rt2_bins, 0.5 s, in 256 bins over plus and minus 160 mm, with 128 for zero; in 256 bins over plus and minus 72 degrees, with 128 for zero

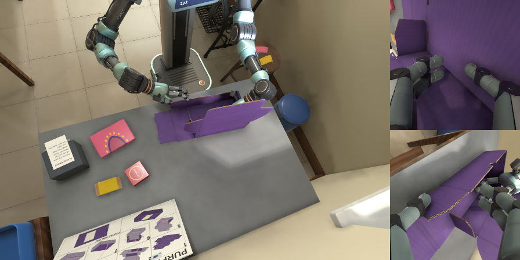R 497 -247 69, 31 72 -62, 25 56 79, 71, tips 0 -45 145, 12 43 146, -12 43 146. L 647 -104 32, 5 -72 -69, -2 69 -73, 30, tips 0 23 144, 12 -24 146, -12 -24 146. Base. Camera 881 -438 895, -26 23 -94, 40 91 11

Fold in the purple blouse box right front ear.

0 175 144 131 128 128 140 111 128 128 128 128 128 128 128 128 128 128 128 128 128 128 128 121 128 128 128 128 128 128 128 128 128 128 128 128
